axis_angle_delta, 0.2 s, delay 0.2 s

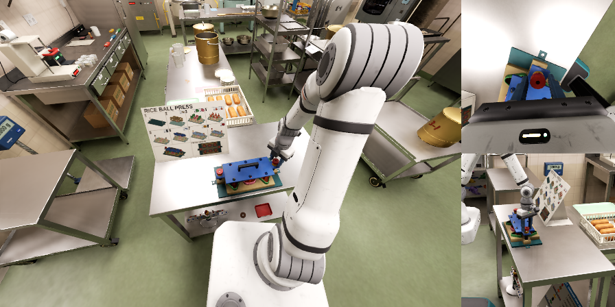R 463 -46 106, 0 0 -100, -75 -67 0, 41. Camera -1 154 735, 62 3 -78, 5 -100 0

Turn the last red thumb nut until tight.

position: 0.0 0.0 0.0; rotation: 0.00 0.06 -1.00 0.1; gripper: 0.1
